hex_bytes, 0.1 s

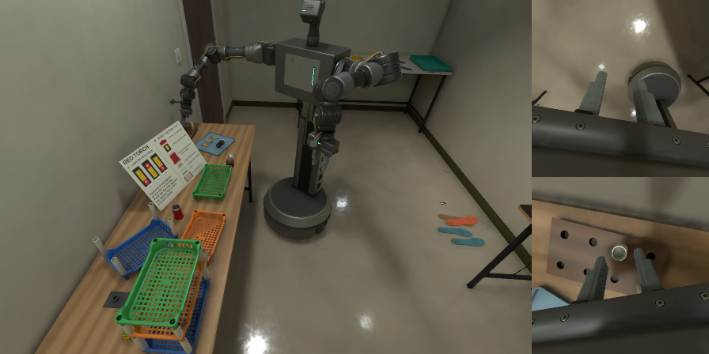R -556 857 1562, -32 94 -11, -33 0 95, 36. L 212 607 793, 1 100 0, -67 1 74, 36. Base. Camera 943, 1 65 76, 100 -1 0

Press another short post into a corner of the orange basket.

8007FE88C800800800ABB800800800800800800AB3800800800
